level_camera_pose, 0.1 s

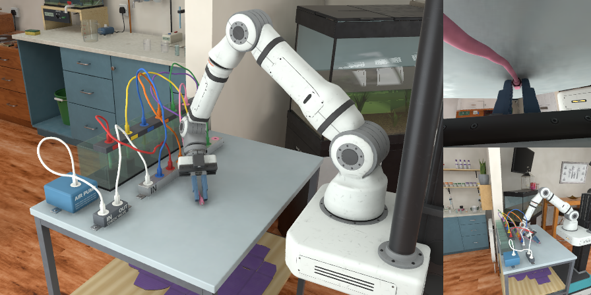R -46 654 1085, 14 65 -75, 98 1 19, 14. Camera 671, 1 42 91, 100 -2 0
R488664521514565425598501519014

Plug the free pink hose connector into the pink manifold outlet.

R489661522514567427598502521000
